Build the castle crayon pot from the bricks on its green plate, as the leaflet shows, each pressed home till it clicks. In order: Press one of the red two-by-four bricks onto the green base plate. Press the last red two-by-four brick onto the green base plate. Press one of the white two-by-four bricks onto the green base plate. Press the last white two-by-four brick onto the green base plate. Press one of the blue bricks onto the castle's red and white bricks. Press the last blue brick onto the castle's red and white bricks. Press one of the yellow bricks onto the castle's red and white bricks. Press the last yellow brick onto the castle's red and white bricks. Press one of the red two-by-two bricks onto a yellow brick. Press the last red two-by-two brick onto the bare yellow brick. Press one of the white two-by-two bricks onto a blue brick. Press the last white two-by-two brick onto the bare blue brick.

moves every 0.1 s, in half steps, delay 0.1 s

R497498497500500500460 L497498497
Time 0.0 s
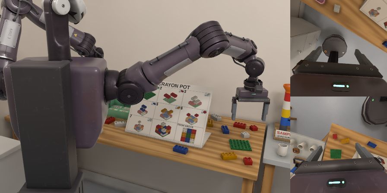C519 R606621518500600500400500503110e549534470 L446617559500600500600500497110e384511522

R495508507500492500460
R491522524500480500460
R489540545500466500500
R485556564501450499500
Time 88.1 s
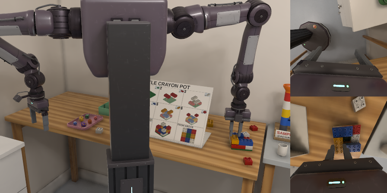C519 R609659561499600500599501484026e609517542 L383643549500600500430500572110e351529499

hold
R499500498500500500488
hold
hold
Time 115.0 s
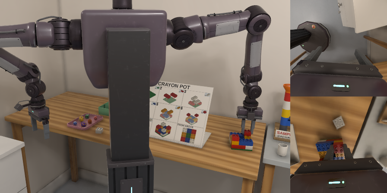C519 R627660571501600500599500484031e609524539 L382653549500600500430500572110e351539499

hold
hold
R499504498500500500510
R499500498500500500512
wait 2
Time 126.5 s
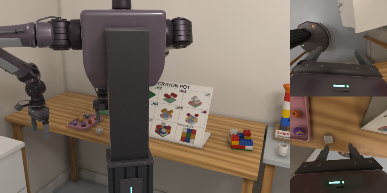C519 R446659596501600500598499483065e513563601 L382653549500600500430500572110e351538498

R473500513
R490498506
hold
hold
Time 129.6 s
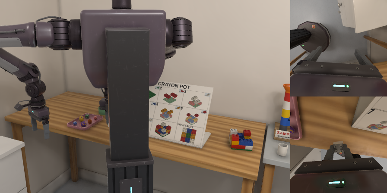C519 R465657587500600500598500482031e534563604 L382653549500600500430500572110e351538498

R600492453500498500500
R602492452
R602492452
R600492453e579486481
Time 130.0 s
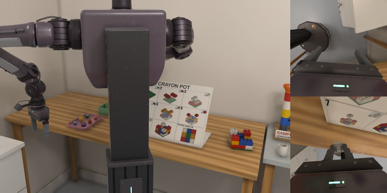C519 R487656577500600500599500483031e554561602 L382653549500600500430500572110e351538498

R600492453e583482475
R600492453
R600492453
R600492453
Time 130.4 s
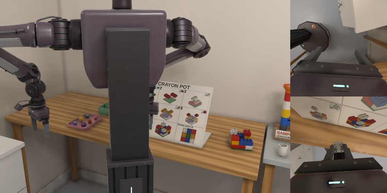C519 R509654567500600500599500483031e576557594 L382653549500600500430500572110e351538498

R600492453
R592494455
R585494459e593448382
R578494463
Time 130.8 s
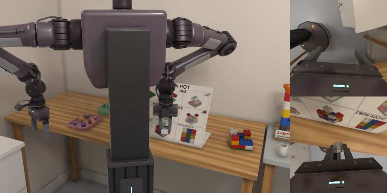C519 R530652557500600500599500483031e600548571 L383653549500600500430500572110e351539498

R570492466
R571494463e549444330
R580494462e519426343
R596492462e496402368
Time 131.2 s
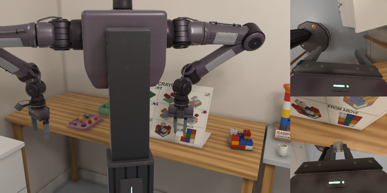C519 R549651548500600500599500483031e610534534 L383653549500600500430500572110e351538499

R605492466e480400396
R609492473e470418418
R608492483e470436437
R610494489e474452455
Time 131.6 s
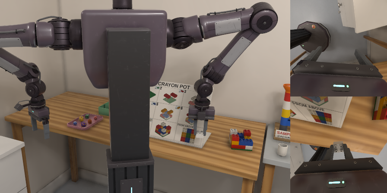C519 R569649542500600500599500483031e605515515 L382653549500600500430500572110e351539499

R609494501e481470472
R608494511e489484485
R607496521e496494498
R605496529e503504510
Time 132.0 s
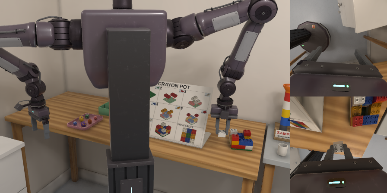C519 R597648544500600500599500483031e602511511 L383653549500600500430500572110e351539499

R602496535e508510514
R600496536e512516521
R589506533e515522526
R574518526e517528529
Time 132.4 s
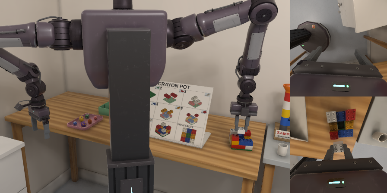C519 R619648552500600500599500483031e604514515 L383653549500600500430500572110e351539499

R546524515501498497500
R519524505
R503516498
R498506497
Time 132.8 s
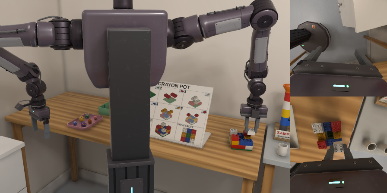C519 R625653555500600500599500484031e607519520 L383653549500600500430500572110e351538499

hold
hold
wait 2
R499498498
R496498498
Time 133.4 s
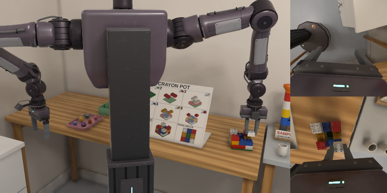C519 R625653555501600500599499484031e607519520 L383653549500600500430500572110e351538499

hold
hold
R498510497
R495522496
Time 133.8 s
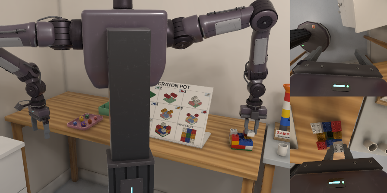C519 R625654554501600500599499484031e607519521 L383653549500600500430500572110e351538499

R496526498
R500522500
R499514498
R499510498
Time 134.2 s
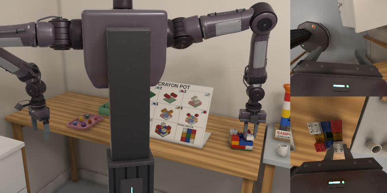C519 R624659554501600500599499484031e608522524 L383653549500600500430500572110e351538499

R501504497500502500500
R499500498
hold
hold
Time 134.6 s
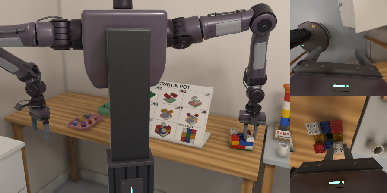C519 R624660554501600500599499483031e608522524 L383653549500600500430500572110e351538499

R499504498
R499506498
R499510498
R499514498
hold
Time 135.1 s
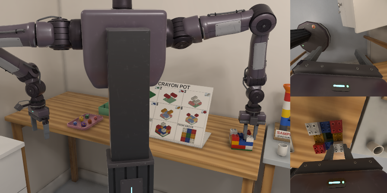C519 R624660554501600500599499483031e609523525 L382653549500600500430500572110e351538499

hold
R499504498501500502510
R499500498501500502512
hold
hold
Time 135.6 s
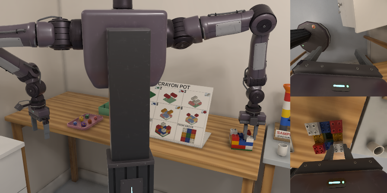C519 R624660554501600500599499483031e608523525 L383653549500600500430500572110e351539499

hold
R499498498
hold
R499494498
R499478498
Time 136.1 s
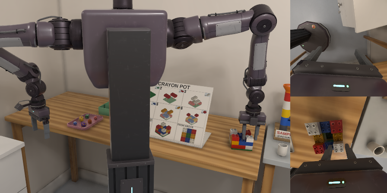C519 R624660554500600500599500483043e608523524 L383653549500600500430500572110e351538499

R499458498
R501434497e484466456
R498414497
R498402497
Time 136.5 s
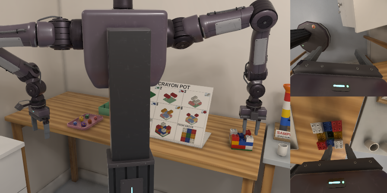C519 R624646554500600501599500483043e605514516 L383653549500600500430500572110e351539499

R499400498
R496402500e463450461
R489404504498500501538e463456461
R466418513
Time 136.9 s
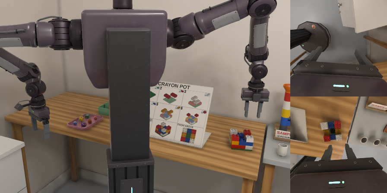C519 R623627555501600500599499483043e597503507 L383653549500600500430500572110e351539499

R442438525
R423464534
R412488540
R409498542
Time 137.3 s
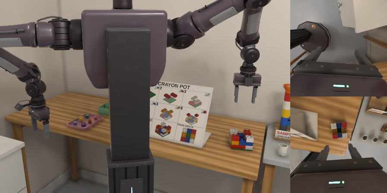C519 R610615561501600500599499483078e594499505 L383653549500600500430500572110e351539499

R414504539
R424522533
R439544527e536538541
R467558515
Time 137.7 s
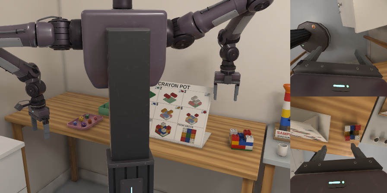C519 R590620570501600500599499483081e600505513 L382653549500600500430500572110e351539499

R490560503
R501546497
R500528496
R501510497
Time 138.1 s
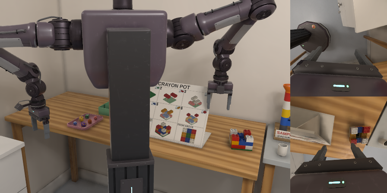C519 R589630571500600499599500483081e604510519 L383653549500600500430500572110e351539498

hold
hold
hold
R503500477
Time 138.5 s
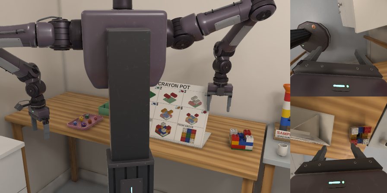C519 R589631570500600500599500483081e604510519 L383653549500600500430500572110e351539498

R507500452
R510498427e474466455
R513498411e465460449
R512498414e462462455
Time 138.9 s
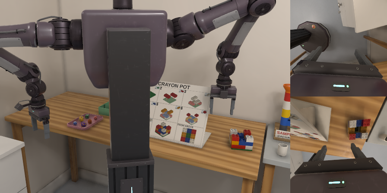C519 R591631554500600500599500483081e598503511 L383653549500600500430500572110e351538499

R510500427e467468464
R507500449
R505500469
R503500485
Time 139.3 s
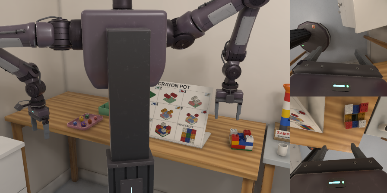C519 R593631544500600500599500483081e593498505 L383653549500600500430500572110e351539499

hold
hold
hold
hold
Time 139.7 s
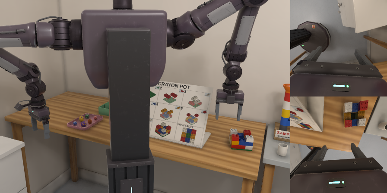C519 R593631544500600500599500483081e592497505 L383653549500600500430500572110e351539499

hold
hold
hold
hold
